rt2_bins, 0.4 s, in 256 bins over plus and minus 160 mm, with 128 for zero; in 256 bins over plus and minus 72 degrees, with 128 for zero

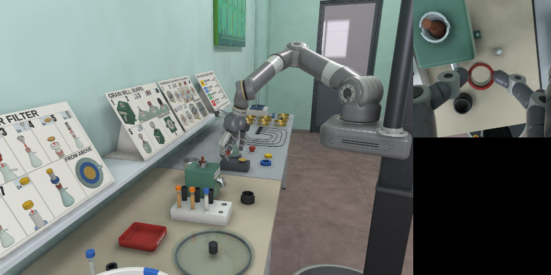R 537 183 985, 31 2 -95, 4 -100 -1, 33, tips 0 -31 176, 30 103 173, 0 26 178, -30 95 176. Camera -74 1260 1397, 53 -80 -28, -84 -55 -2

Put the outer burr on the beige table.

0 94 97 75 128 127 121 223 128 128 128 128 128 128 128 128 128 128 128 128
